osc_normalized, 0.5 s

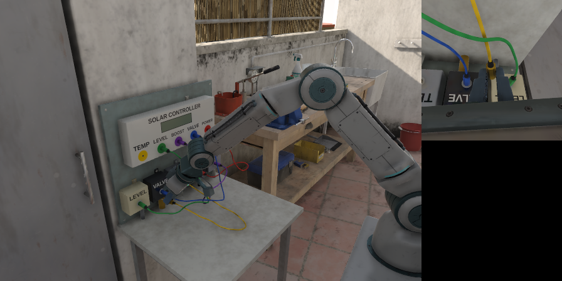R 689 237 111, 55 8 -83, -16 99 -1, 12. Base. Camera 97 787 637, 56 -74 -38, -80 -59 -3

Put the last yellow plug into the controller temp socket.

[0.040, 0.041, 0.348, 0.002, -0.001, -0.193, 0.99, 0.000, 0.000, 0.000]
